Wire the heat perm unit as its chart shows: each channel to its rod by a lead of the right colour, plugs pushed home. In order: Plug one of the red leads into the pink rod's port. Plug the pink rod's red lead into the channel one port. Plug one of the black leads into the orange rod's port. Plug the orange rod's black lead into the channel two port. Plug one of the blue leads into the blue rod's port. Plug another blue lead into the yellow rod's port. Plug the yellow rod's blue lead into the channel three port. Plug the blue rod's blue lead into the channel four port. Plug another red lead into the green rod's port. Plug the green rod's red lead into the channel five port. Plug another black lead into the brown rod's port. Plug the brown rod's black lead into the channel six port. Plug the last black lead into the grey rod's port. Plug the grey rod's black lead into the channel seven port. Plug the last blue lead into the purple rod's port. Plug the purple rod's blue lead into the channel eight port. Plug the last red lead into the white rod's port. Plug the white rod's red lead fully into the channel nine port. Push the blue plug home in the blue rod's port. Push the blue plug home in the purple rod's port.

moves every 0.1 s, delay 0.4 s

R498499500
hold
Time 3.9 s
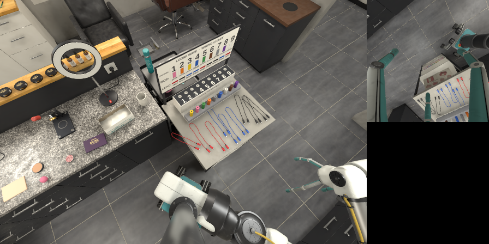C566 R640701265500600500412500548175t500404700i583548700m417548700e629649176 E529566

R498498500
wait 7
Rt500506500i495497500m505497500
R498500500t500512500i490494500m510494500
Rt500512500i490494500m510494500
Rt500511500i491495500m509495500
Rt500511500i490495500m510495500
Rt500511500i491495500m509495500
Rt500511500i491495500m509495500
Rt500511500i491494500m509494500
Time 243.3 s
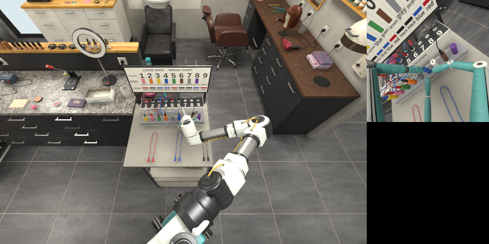C558 R503742415496566575534571439024t500482668i516510668m484509667e589665346 E458557

R529532452489500497500
R532535456488500497500
R533538458487500497500
R534539461487500497500
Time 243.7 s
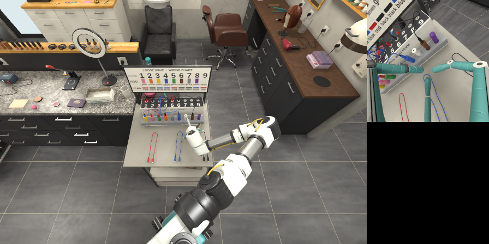C558 R512752397498574567536563431024t500482668i516510668m484509667e594660342 E458557

R534539463487500497500
R533537465487500497500
R529532469489500498500
R519521479492500499500e504497495
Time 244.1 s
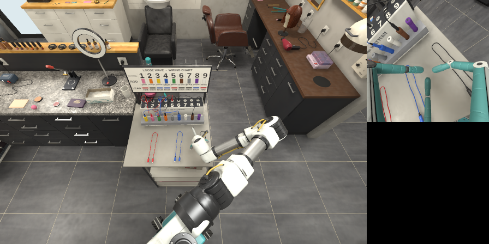C557 R523765381501583556538552423024t500482668i516510668m484509667e597655339 E458557

hold
hold
hold
hold
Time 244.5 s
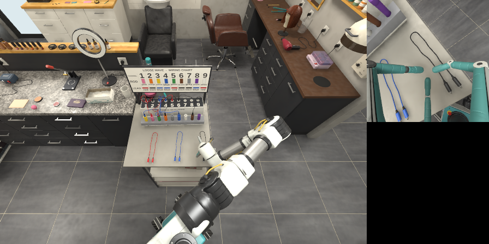C557 R534778369503590544539540417024t500482668i516510668m484509667e599653337 E458557

hold
hold
R499499499
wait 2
R499505495493500498500
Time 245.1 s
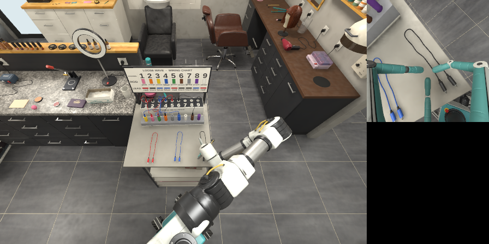C557 R535780368503591542539537416024t500482668i516510668m484509667e599653337 E458557

R499511490486499496500
R499515486480498495500
R499516484478498494500
R499516484477498495500
R498516484478498495500
R498517486481498496500
R498518488485499496500t500503500i498498500m502499501
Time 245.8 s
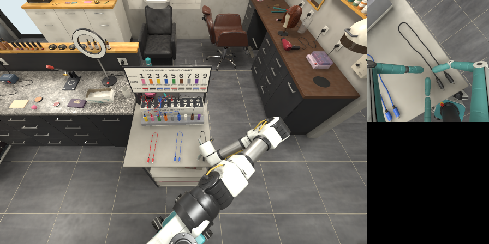C557 R535784365506595530541525412024t500482668i516510668m484509667e598654338 E458557

R499517492490499497500t500505500i496497500m504498501
R500514495494500498500t500505500i496497500m504498500
R500508497497500499500t500505500i495498500m505498500
R500503498499500500500t500505500i495498500m505497500
